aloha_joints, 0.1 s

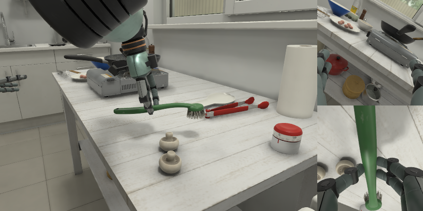R joints -25 39 123 21 -92 11, 314 -399 890, 8 -22 -97, 99 15 5, 16, tips 0 -17 145, 12 16 146, -12 16 146. L joints -11 17 72 139 -40 -15, 510 255 876, 88 -47 -7, -39 -81 44, 126, tips 0 75 145, 12 -74 147, -12 -74 147. Torso joints 823. Camera -236 -578 1093, 91 26 -33, 27 -96 -1
[-0.195, 0.290, 1.263, 2.435, -0.696, -0.257, 1.00, 0.000, 0.075, 0.145, 0.012, -0.074, 0.147, -0.012, -0.074, 0.147, -0.435, 0.676, 2.145, 0.368, -1.597, 0.191, 0.12, 0.000, -0.017, 0.145, 0.012, 0.016, 0.146, -0.012, 0.016, 0.146, 0.823]

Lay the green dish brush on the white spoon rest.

[-0.196, 0.290, 1.264, 2.435, -0.696, -0.257, 1.00, 0.000, 0.075, 0.145, 0.012, -0.074, 0.147, -0.012, -0.074, 0.147, -0.275, 0.645, 2.034, 0.383, -1.650, 0.103, 0.01, 0.000, 0.004, 0.135, 0.012, 0.000, 0.140, -0.012, 0.000, 0.139, 0.823]
